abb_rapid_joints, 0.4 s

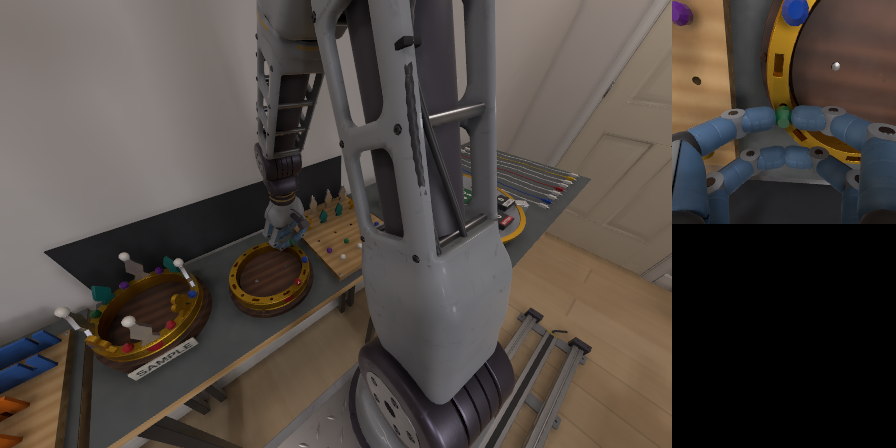R joints 4 18 128 3 28 -104, 742 -27 40, 11 1 -99, -13 99 0, 10, tips 18 -13 130, 18 13 131, -18 6 130, -18 -6 130. Torso joints 344. Camera 301 139 487, 60 -46 -65, -61 -79 0
MoveAbsJ [4.3,17.8,127.8,2.7,28.3,-104.3], vmax, fine, tool0;
g_MoveTo 10.4;
Set_thumb [18.4,-13.0,130.3];
Set_index [18.4,13.4,130.6];
Set_middle [-18.4,5.9,130.2];
Set_ring [-18.4,-5.5,130.3];
Set_torso [344.2];

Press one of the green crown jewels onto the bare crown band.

MoveAbsJ [4.4,18.6,128.1,2.8,27.3,-104.4], vmax, fine, tool0;
g_MoveTo 0.0;
Set_thumb [18.4,-6.6,126.6];
Set_index [18.4,2.3,124.7];
Set_middle [-18.4,-4.9,124.1];
Set_ring [-18.4,4.6,123.7];
